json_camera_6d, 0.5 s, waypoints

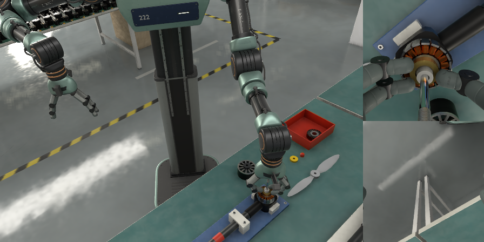R -374 -28 994, 10 76 64, 99 -10 -3, 126, tips 0 -75 146, 12 74 147, -12 74 147. L 277 230 931, 10 77 63, -99 5 9, 21, tips 0 21 129, 12 -18 131, -12 -16 131. Base. Camera 868, -10 -77 -64
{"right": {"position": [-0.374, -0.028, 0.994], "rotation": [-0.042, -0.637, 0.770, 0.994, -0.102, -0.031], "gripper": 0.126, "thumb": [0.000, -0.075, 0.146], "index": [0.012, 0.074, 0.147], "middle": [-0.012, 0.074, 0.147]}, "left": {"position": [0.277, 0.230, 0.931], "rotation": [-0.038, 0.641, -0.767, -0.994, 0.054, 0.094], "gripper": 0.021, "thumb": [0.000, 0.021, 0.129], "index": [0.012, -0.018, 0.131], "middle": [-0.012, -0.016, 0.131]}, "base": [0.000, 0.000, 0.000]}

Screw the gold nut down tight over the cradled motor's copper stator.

{"right": {"position": [-0.373, -0.028, 0.993], "rotation": [-0.041, -0.636, 0.771, 0.994, -0.101, -0.030], "gripper": 0.126, "thumb": [0.000, -0.075, 0.146], "index": [0.012, 0.074, 0.147], "middle": [-0.012, 0.074, 0.147]}, "left": {"position": [0.277, 0.231, 0.930], "rotation": [-0.913, 0.323, -0.249, -0.396, -0.556, 0.731], "gripper": 0.006, "thumb": [0.000, 0.013, 0.126], "index": [0.012, -0.009, 0.127], "middle": [-0.012, -0.009, 0.127]}, "base": [0.000, 0.000, -0.001]}
